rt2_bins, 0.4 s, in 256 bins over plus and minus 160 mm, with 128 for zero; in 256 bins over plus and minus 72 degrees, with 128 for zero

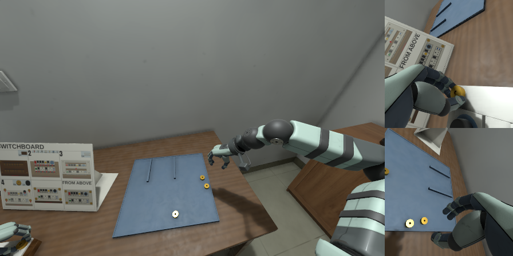R 446 -214 970, -1 0 -100, 70 71 0, 35, tips 13 15 104, 20 63 105, 5 63 105, -9 34 56. L 406 507 844, 1 0 -100, -65 76 -1, 14, tips 19 -26 105, 19 -56 106, 5 -49 104, -9 -35 47. Base. Camera 139 -21 1410, 78 -21 -59, -26 -97 0

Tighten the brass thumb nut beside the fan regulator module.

0 128 128 128 128 128 128 143 128 128 128 128 128 128 128 128 128 128 128 128 128 128 128 128 128 128 255 133 151 138 129 113 133 128 121 132 128 128 128 128 128 128
